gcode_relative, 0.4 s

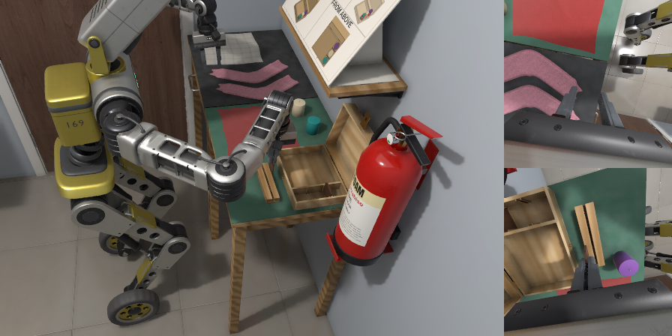R 456 -240 92, 0 0 -100, -99 11 1, 3. L 399 230 133, 6 -19 -98, -99 14 -9, 40. Base. Camera 53 -1061 991, 27 64 -72, 94 -33 6

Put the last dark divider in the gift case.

T1 G91 G1 X44.0 Y-59.6 Z-1.8 A0.0 B-0.5 C0.0 S0.0
